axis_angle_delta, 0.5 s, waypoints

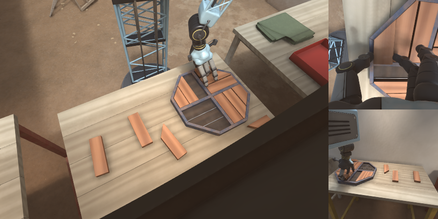R 392 246 865, -1 25 -97, 97 25 5, 49, tips 0 -37 175, 30 95 176, 0 35 178, -30 96 176. Base. Camera 983 -105 1586, -47 12 -88, 22 97 1

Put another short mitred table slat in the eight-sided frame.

position: -0.1 0.0 -0.6; rotation: 0.73 -0.68 0.01 0.1; gripper: 3.5; thumb: 0.0 2.7 -0.8; index: 0.0 0.0 0.0; middle: 0.0 -3.9 -1.5; ring: 0.0 0.0 0.0
base: 0.0 0.0 0.0
